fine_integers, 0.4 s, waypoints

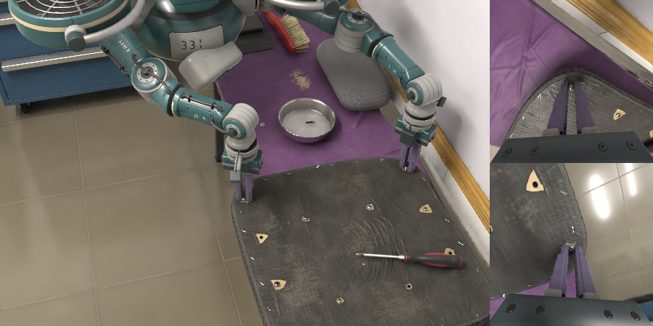R 416 39 83, 3 3 -100, -48 -88 -4, 10. L 424 437 83, 5 3 -100, 81 58 6, 10. Camera 1253 -187 1170, -64 17 -75, 25 97 1
41631,3893,8295,-30091,7617,-374,988,42352,43735,8325,14238,27699,819,1014

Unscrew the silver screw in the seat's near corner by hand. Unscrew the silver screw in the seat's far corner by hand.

41909,3615,8186,-30559,-6574,-814,2489,42401,43509,8224,730,30887,477,2515
